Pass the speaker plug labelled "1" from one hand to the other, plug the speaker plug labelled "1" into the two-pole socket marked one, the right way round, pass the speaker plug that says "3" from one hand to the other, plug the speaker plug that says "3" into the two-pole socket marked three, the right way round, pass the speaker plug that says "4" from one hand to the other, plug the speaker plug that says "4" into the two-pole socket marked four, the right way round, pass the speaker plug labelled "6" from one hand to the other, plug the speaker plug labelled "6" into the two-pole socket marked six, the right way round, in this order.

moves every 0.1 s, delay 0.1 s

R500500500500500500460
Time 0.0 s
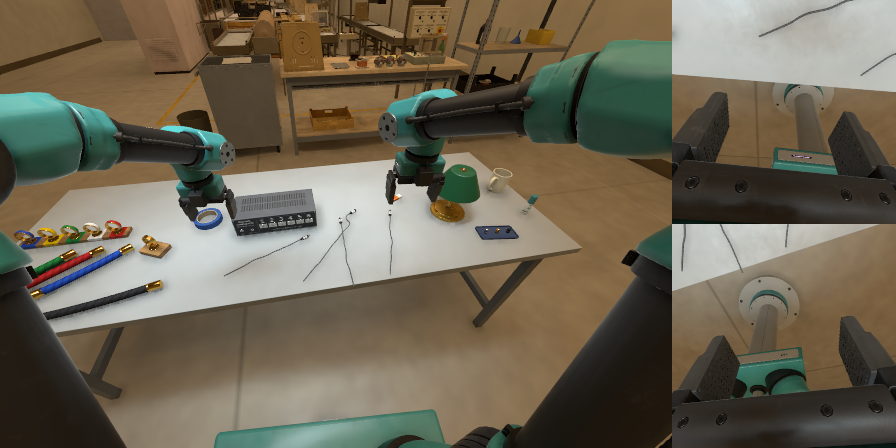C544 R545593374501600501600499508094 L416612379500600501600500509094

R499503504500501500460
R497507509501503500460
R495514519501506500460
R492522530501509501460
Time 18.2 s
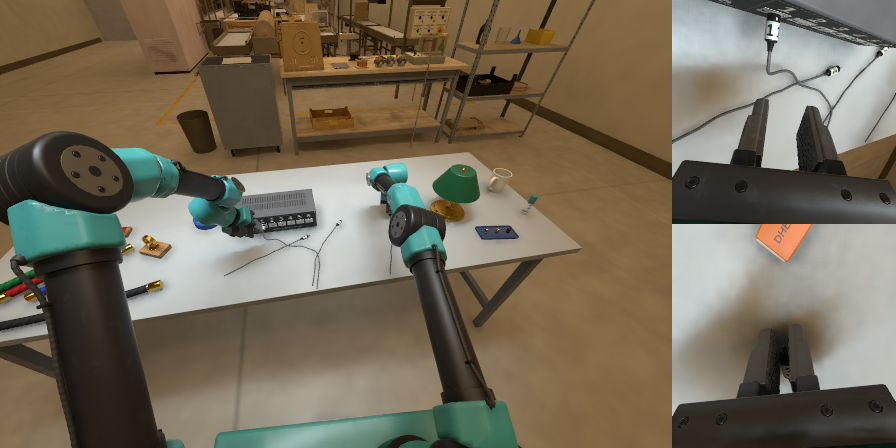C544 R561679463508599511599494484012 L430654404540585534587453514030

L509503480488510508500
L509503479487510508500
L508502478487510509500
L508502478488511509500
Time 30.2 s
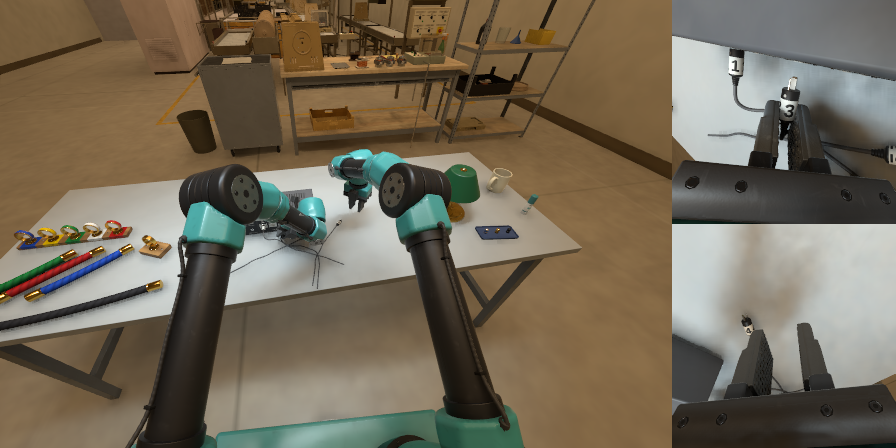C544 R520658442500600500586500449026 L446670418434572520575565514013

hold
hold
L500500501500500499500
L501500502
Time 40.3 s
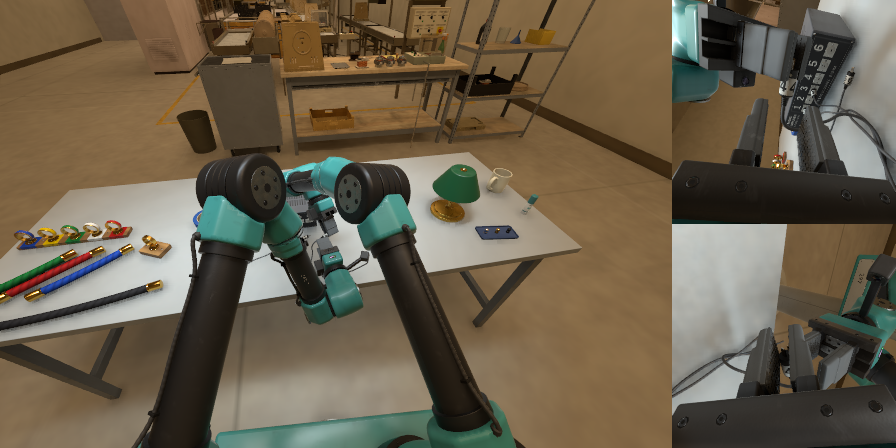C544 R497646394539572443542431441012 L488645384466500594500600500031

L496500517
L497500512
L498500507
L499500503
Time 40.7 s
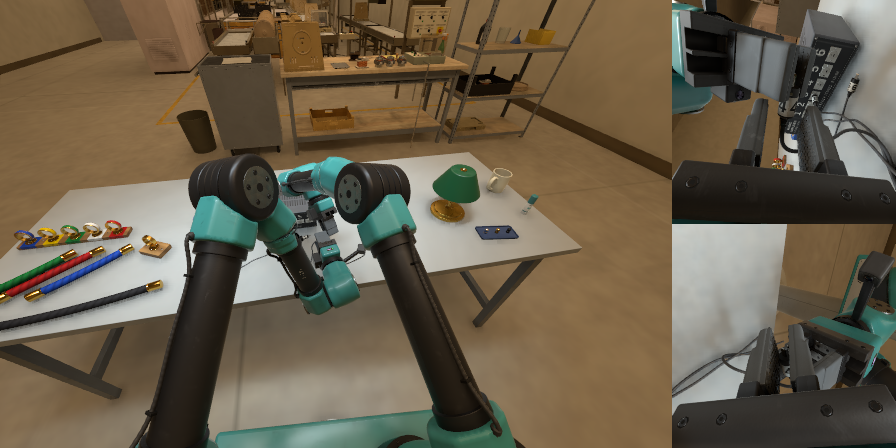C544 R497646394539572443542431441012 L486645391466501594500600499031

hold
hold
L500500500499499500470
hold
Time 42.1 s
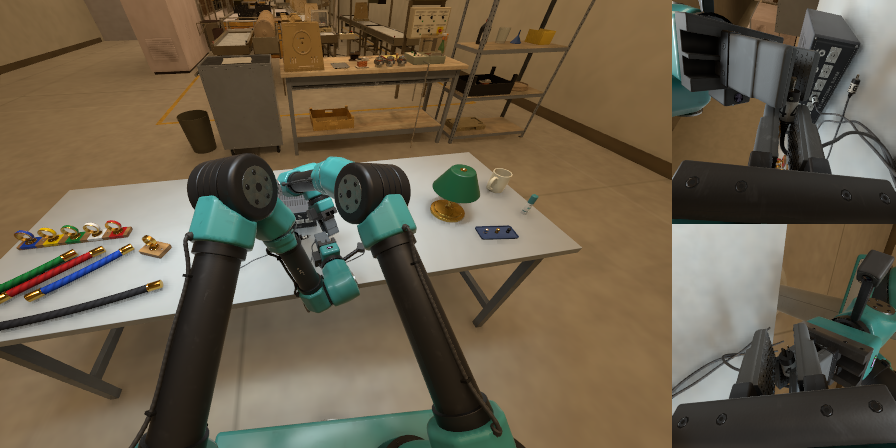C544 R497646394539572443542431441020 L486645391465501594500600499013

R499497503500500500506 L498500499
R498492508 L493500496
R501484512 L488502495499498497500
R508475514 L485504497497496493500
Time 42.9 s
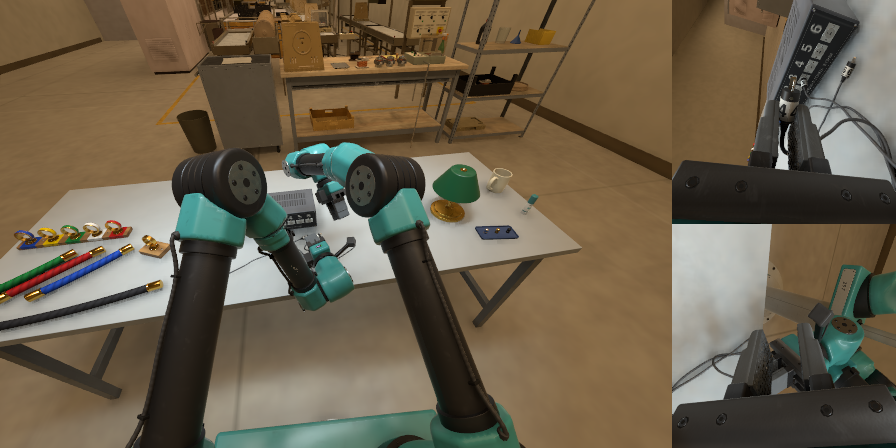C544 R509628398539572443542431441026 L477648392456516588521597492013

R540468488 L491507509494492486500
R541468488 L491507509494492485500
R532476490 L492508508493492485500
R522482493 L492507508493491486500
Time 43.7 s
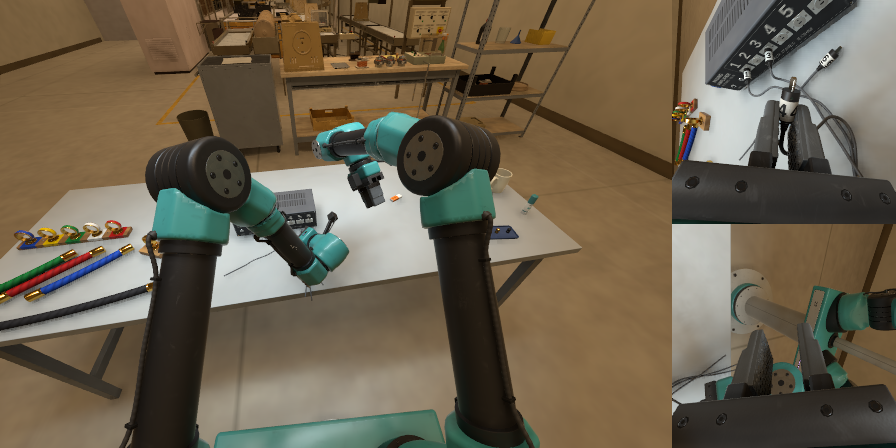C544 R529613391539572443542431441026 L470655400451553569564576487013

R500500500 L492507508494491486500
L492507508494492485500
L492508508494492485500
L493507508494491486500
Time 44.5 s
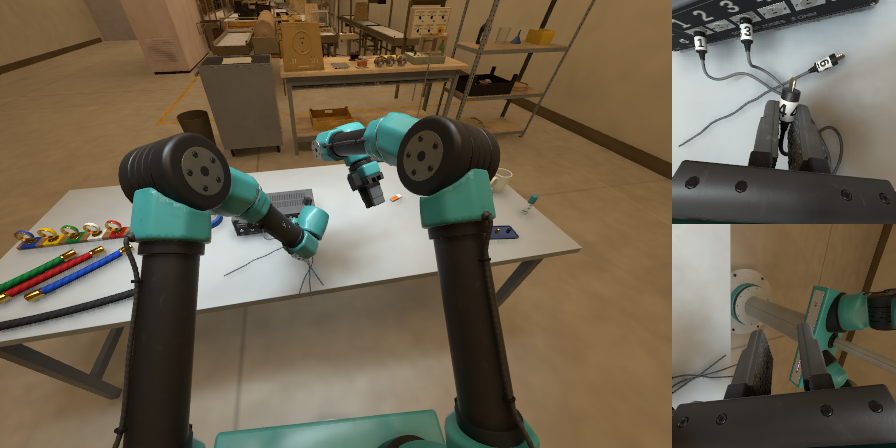C544 R529613391539572443542431441026 L463661407466582546592539497013

L493507508494491485500
L493506509494492485500
L494506508494492486500
L494506508494491486500
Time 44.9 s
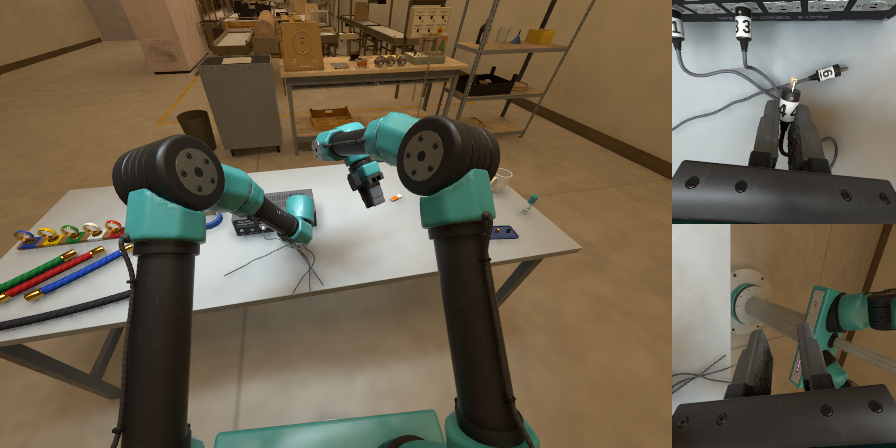C544 R529613391539572443542431441026 L460665411483593533598515509013

L494507509495492487500
L494507510495493488500
L495508512496495491500
L496511515498497495500
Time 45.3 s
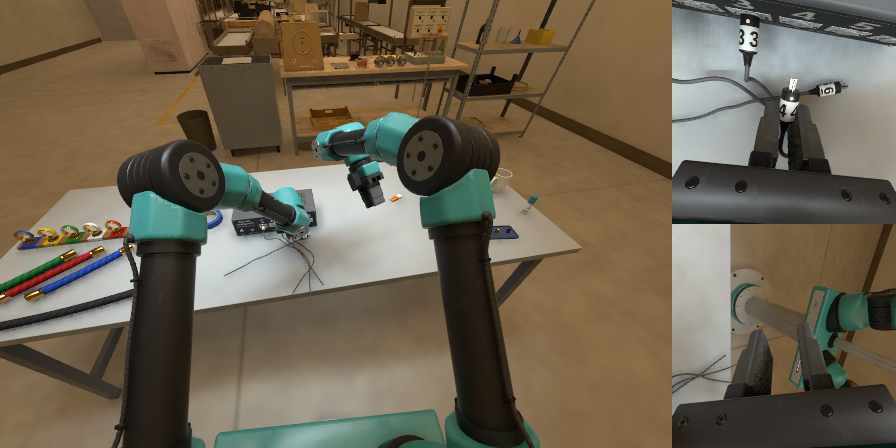C544 R529613391539572443542431441026 L457668416495597526598500518013

L497511514499498498500
L498507511
L499504506
hold
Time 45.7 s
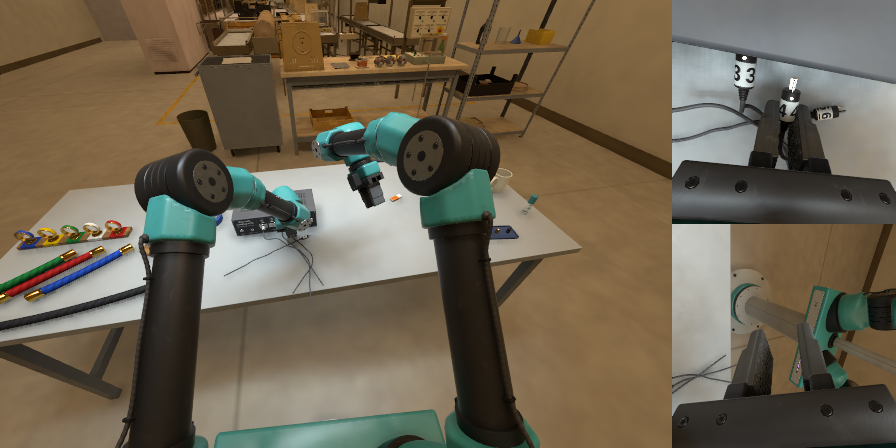C544 R529613391539572443542431441026 L457671420496597525598499519013

hold
L500500500
hold
L500500501
L500499502500501499500
L501499503
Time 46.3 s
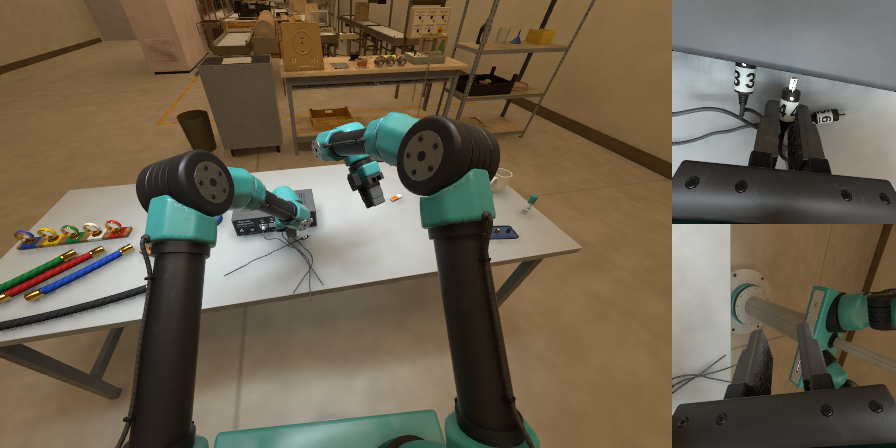C544 R529613391539572443542431441026 L456671420497597525598499518013

L500500504
L500500505
L499500505
L499500504
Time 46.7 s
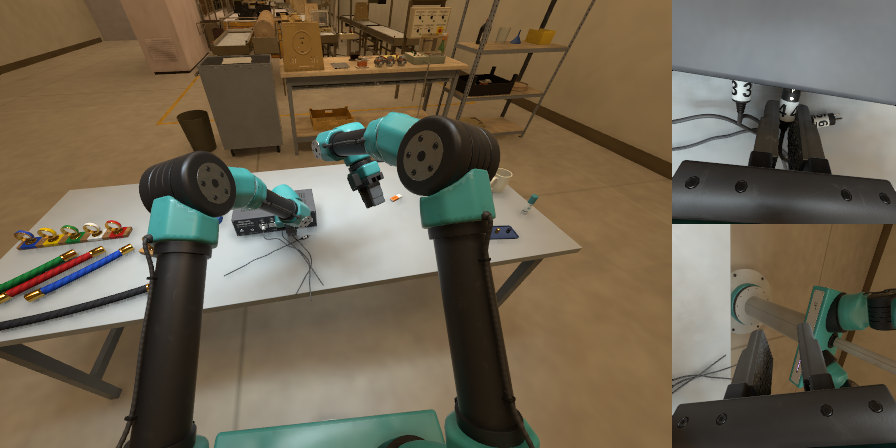C544 R529613391539572443542431441026 L456671422497597525598498518013

L499500504
hold
hold
hold
L499500503
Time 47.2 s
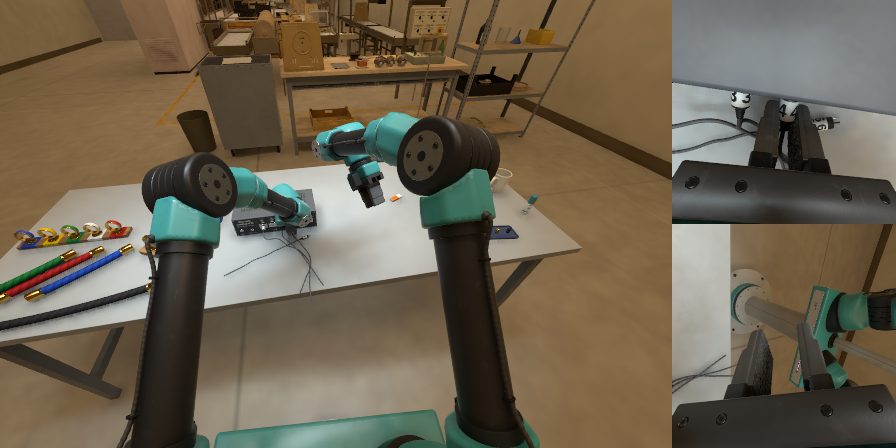C544 R529613391539572443542431441026 L456671423497597525598498518013

L499500504
L499500506
L499500507
L498500507
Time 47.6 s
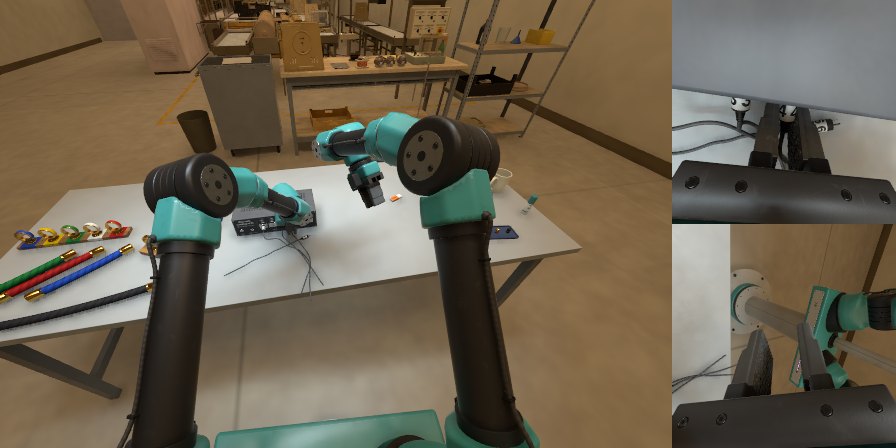C544 R529613391539572443542431441026 L456671424497597525598498518013

L499500506
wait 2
L499500502
L500500500
hold
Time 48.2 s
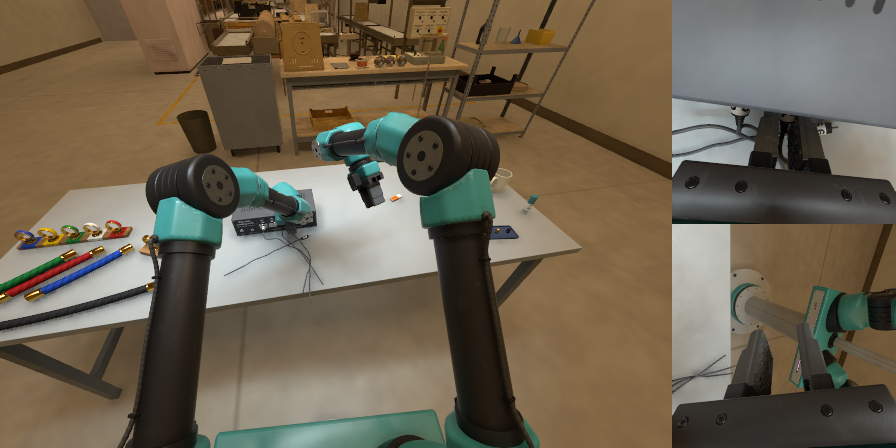C544 R529613391539572443542431441026 L456671425497597525598498518013

hold
L500500499
hold
hold
L500500500
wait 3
L500500500500500500510
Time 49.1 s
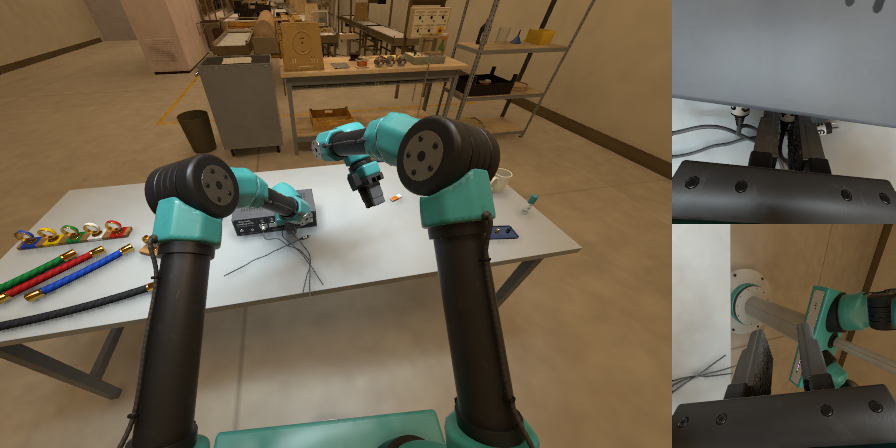C544 R529613391539572443542431441026 L456671425497597525598498518013

L500500500500500500508
hold
hold
L500498499
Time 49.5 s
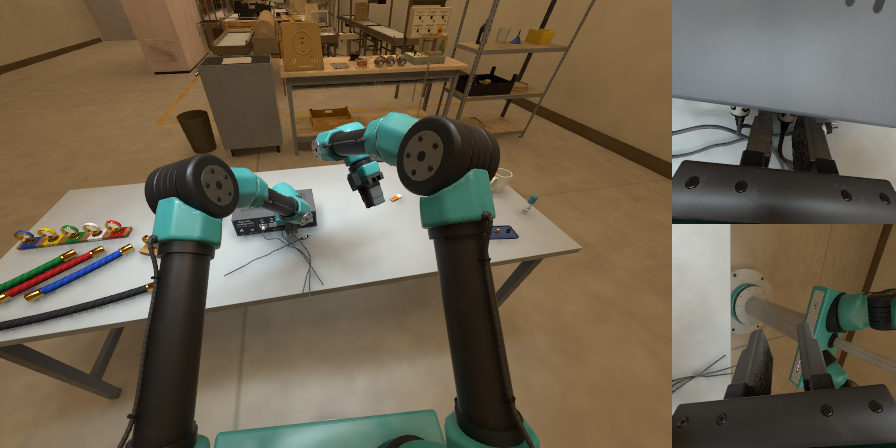C544 R529613391539572443542431441026 L456671425497597525598498518021

L501492495
L502483490
L502473484
L501467479
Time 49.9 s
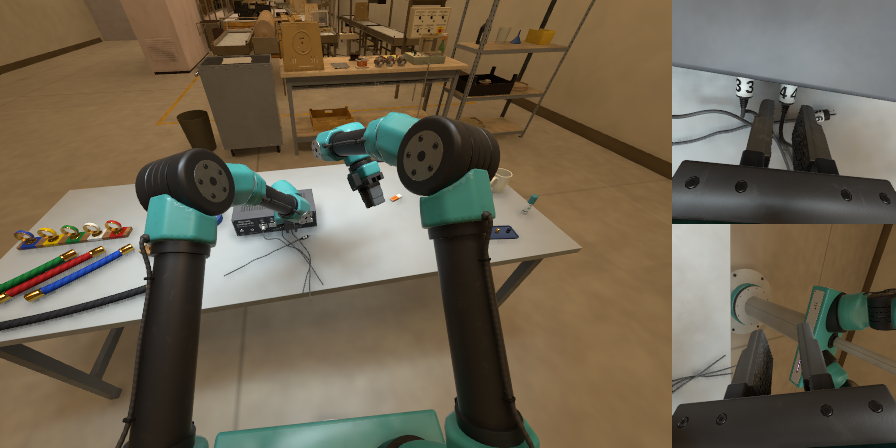C544 R529613391539572443542431441026 L457664420497597526598498518021

L499465476
R498501501501500501496 L492467476498500501500
R494505503503500501500 L480470478497500502500
R487511506506500502500 L471474480496501502500
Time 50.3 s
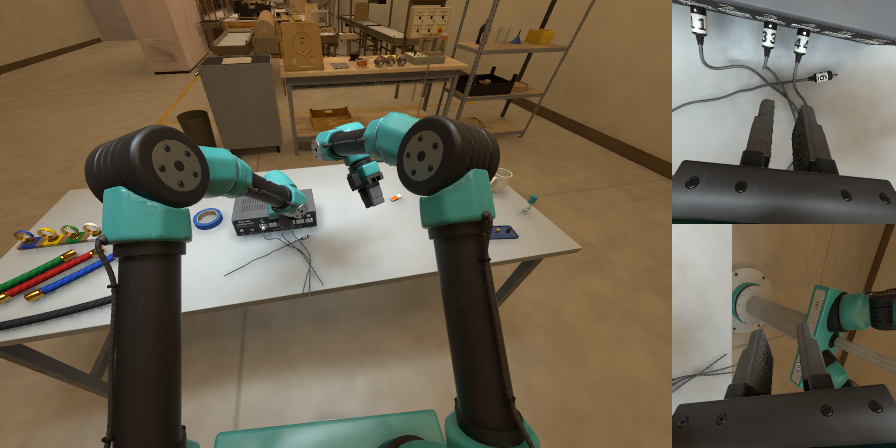C544 R528614392538574444542432439022 L453649410496597524598500518021

R477520511510499503500 L466475480496501501500
R468527515514499504500 L466476480495500501500
R463530517516499505500 L467476478495501501500
R461531518518499506500 L466476476495501501500
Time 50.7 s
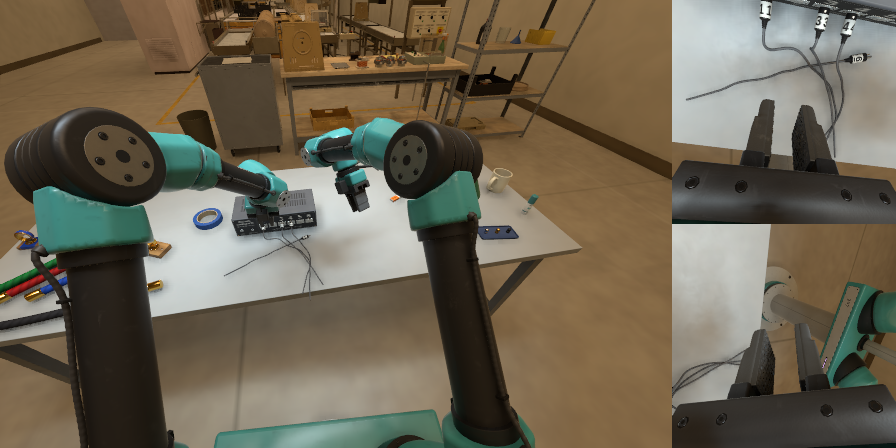C544 R515625398534585460547448429022 L438638401494598518599503517021

R462531518518499506500 L469478476495501501500
R462531518518499506500 L475481478495501500500
R461532519518499506500 L481486484496501500500
R460531519519499506500 L489492491
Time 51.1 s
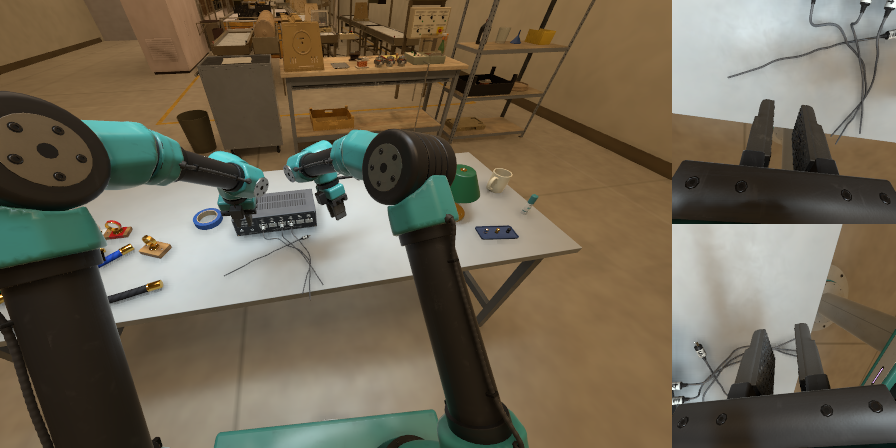C544 R498638406527595484551472419022 L427630392494599512599504515021

R460531520519499507500 L496497496
R461530519518499507500 L499499499499500500500
R461531519518499506500
R464531517517499505500
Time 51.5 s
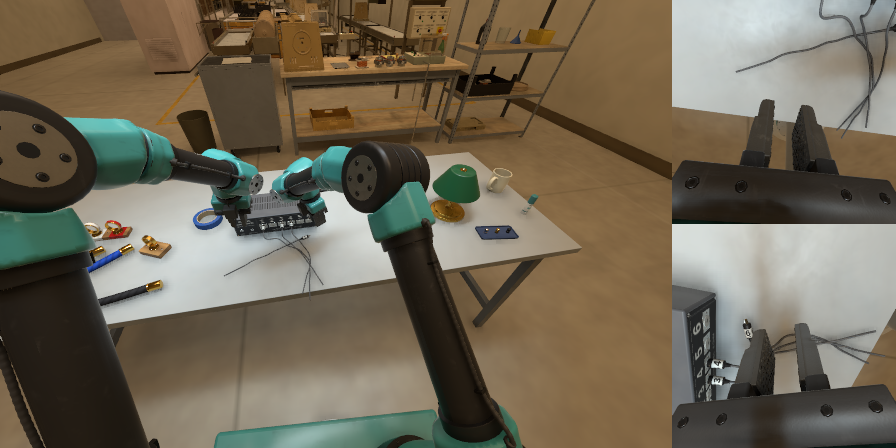C544 R481652415519598511554499416022 L425629391494599510599504514021

R470533514514499505500
R478533511511499504500
R489525506
R496516502502500501500
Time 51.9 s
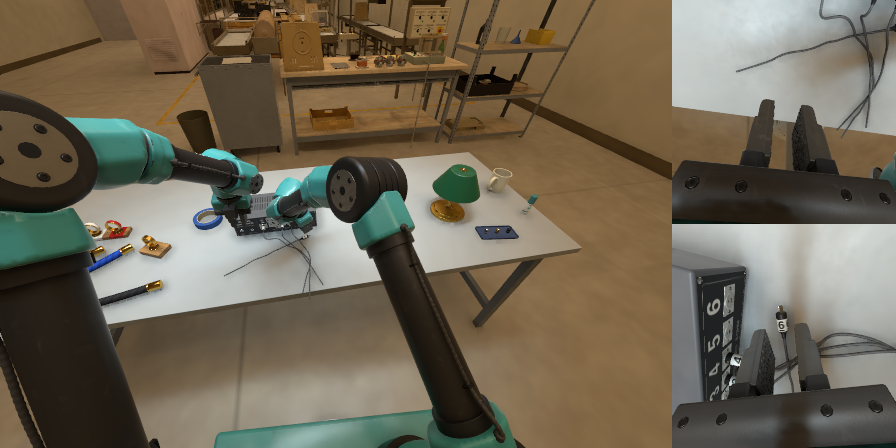C544 R471665420514596526555514417022 L425629391494599510599504514021

hold
R501502500
hold
R500500500
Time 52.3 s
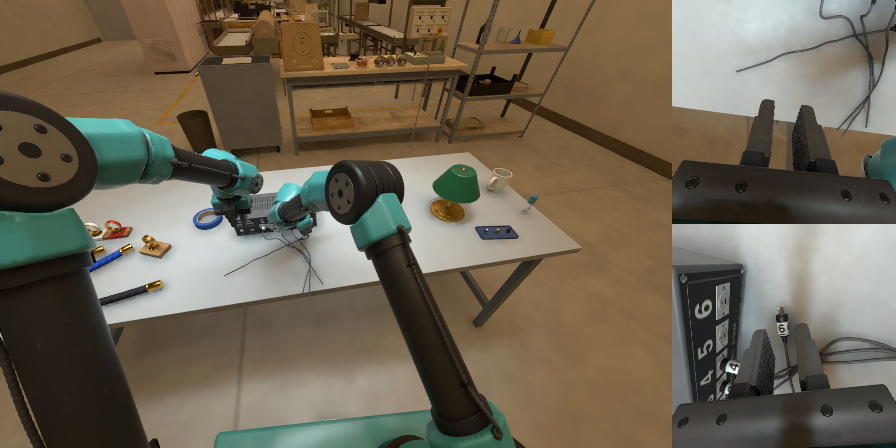C544 R471667420513596526554515417022 L425629391494599510599504514021

R500501501
R502505503500501500500
R504511505500502500500
R506518508501504500500
R507522510500504500500
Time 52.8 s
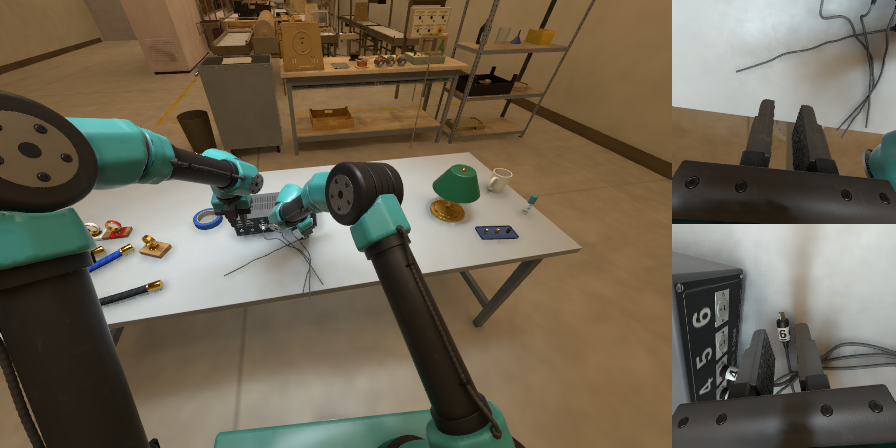C544 R472670421514595526552516416022 L425629391494599510599504514021

R505518508500503500500
R503513505
R502508503
R501504501
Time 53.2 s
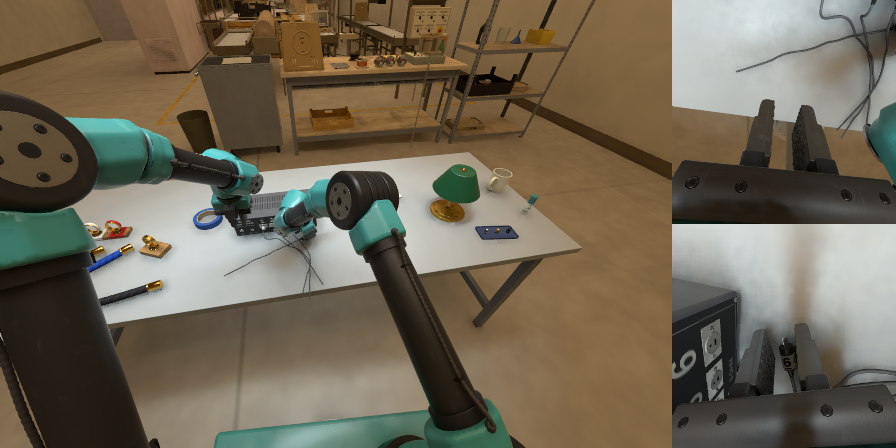C544 R474678424515595526549516414022 L425629391494599510599504514021

hold
hold
R500500500500500500478
hold
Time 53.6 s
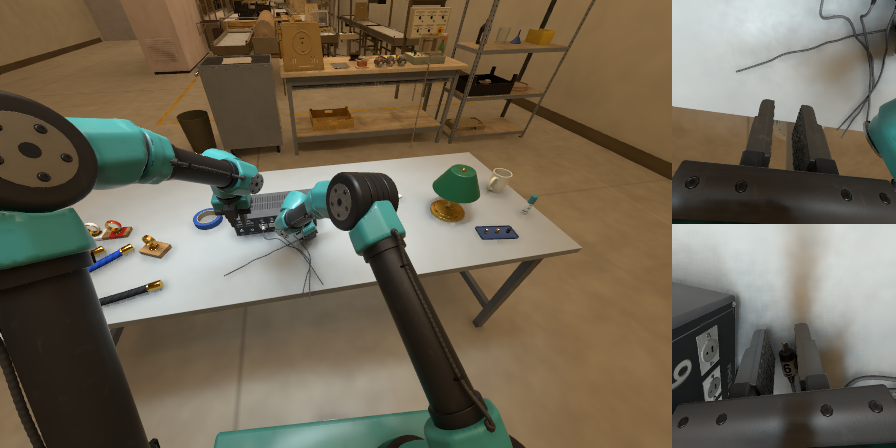C544 R474678425515595526549516414016 L425629391494599510599504514021

hold
hold
hold
hold
R499493499500498501500 L501501500501499498510
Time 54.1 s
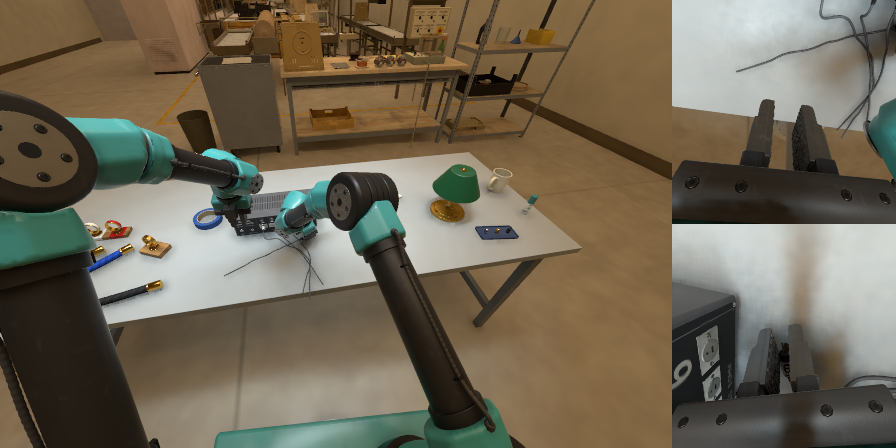C544 R474678425515595526549516414013 L425629391494599510599504514021

R497483499499496503500 L503502501502498495500
R494469498499492506500 L506504501503496491500
R492457496499488508500 L508505501504494487500
R491450495498486509500 L509505501505494484500
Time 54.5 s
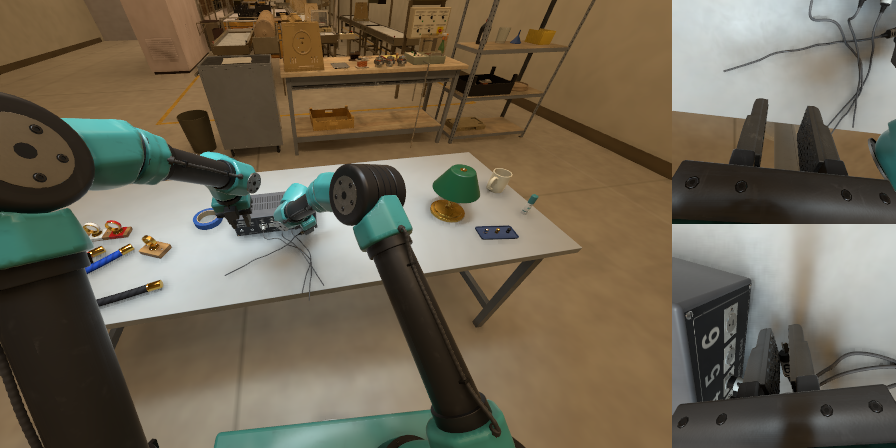C544 R472666423504596526558519421013 L428631391506599515598491520031

R490448495498485510500 L509506501506494483500
R490453495498485510500 L509506502506494484500
R490458495498485510500 L510505502505493483500
R491474495497485509500 L510505502505493483500
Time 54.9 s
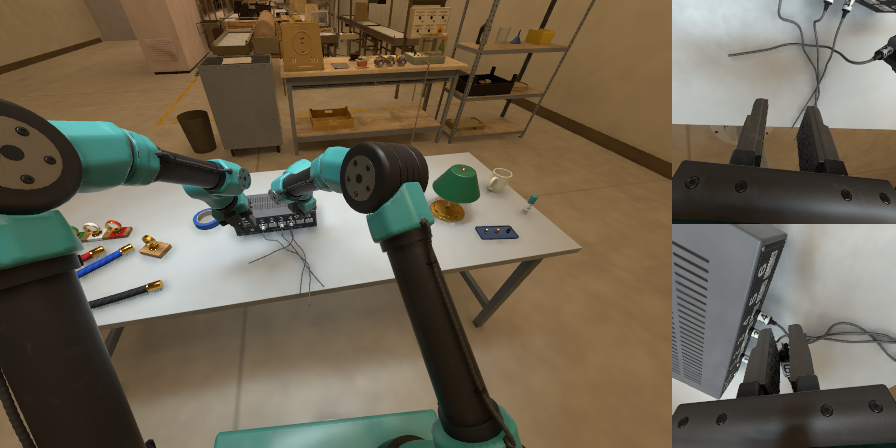C544 R468645421484596522571527435013 L432633392529593525589465528031

R490486495497485510500 L509505501505493483500
R490496494498485510500 L509505501505494484500
R490498494498484510500 L509504501505494483500
R491499494498485510500 L508504502506493483500
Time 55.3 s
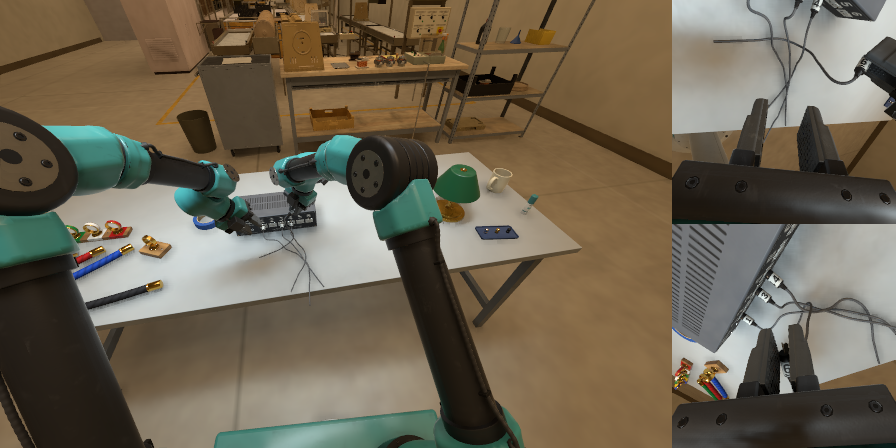C544 R463641419466593514580536452013 L436635392548580536574442532031

R491500494498485510500 L508504502506494483500
R491499494498484510500 L509504502505494483500
R491499494498484510500 L509504502505494483500
R492498494498485511500 L508504501505494483500
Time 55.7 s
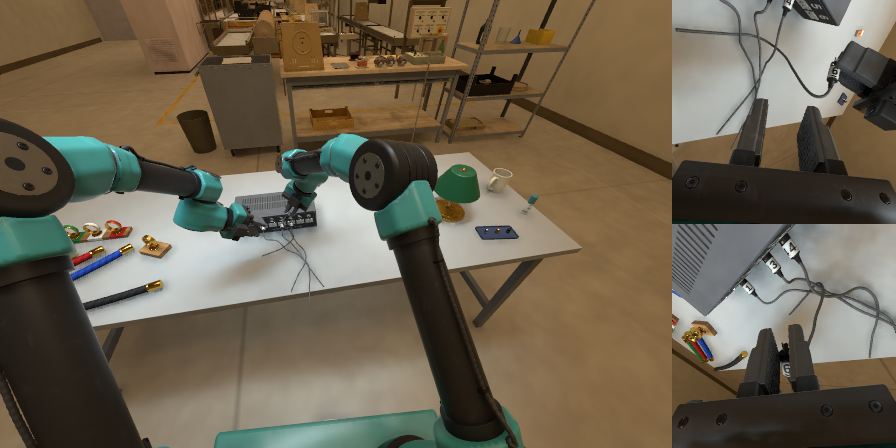C544 R459641416451587502583547470013 L440637393561564547554423533031

R492500494497485510500 L507503501506493483500
R492501494498484510500 L508503502506493483500
R491503493498484510500 L508504502506494483500
R492505493498485510500 L507503501506494482500
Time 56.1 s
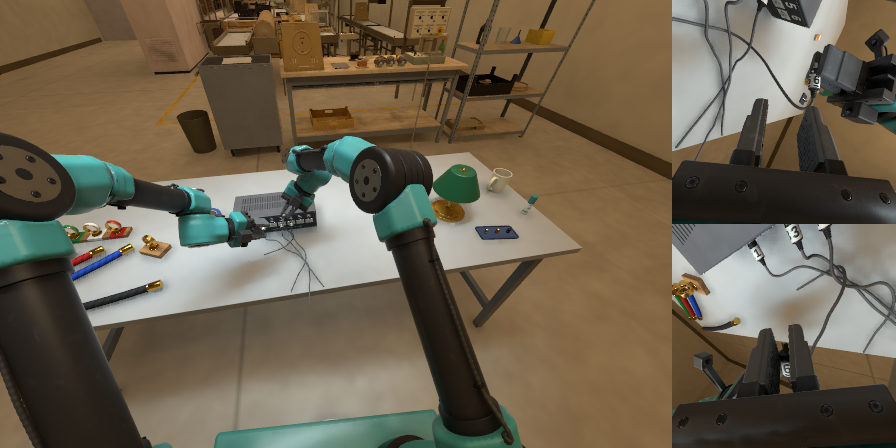C544 R455641413440579486580559487013 L443639394569543559530410531031

R492506494498485510500 L506503501506494483500
R493506494498484510500 L507503501506494483500
R493507493497485510500 L507504501505494483500
R493506494498486509500 L506504500505493483500
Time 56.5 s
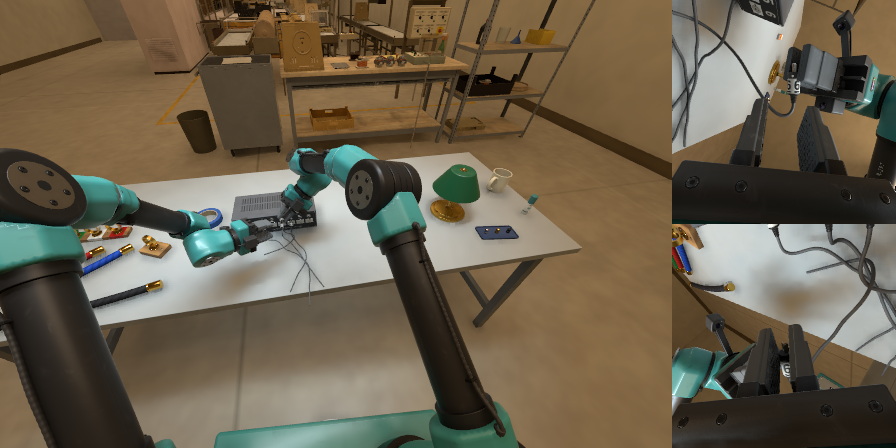C544 R452644410434568469571570503013 L446640395570520568503403525031

R494505495498488508500 L505503500506493483500
R496503497499492506500 L505504501506494483500
R499502498499496503500 L506504501506494483500
L506503500506494483500
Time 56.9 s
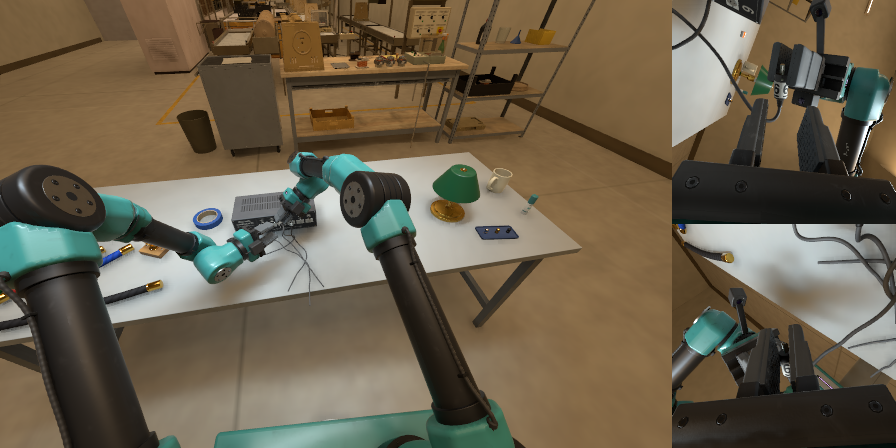C544 R450646409433562459564576511013 L448642396565497576477404516031

L506503500506494483500
L506504500506494483500
L505504500505494484500
L504503499504495488500
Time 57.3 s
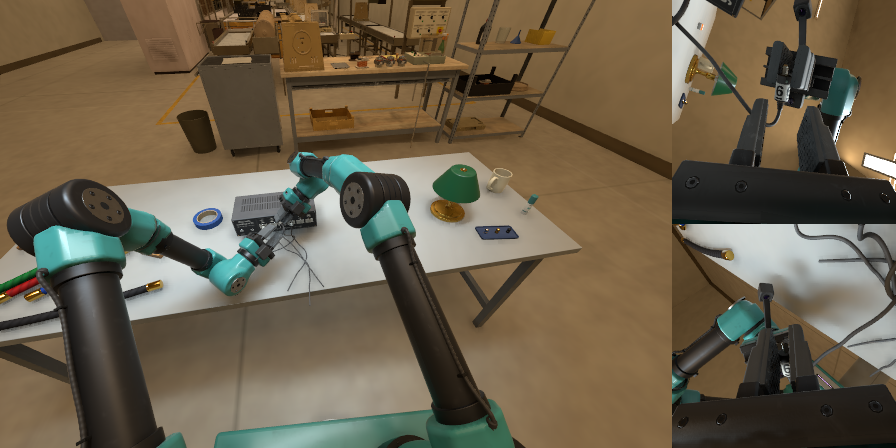C544 R450646408433562459564576510013 L450643396554476581454412505031

L503502499503497493500
hold
hold
L500500500500500499500
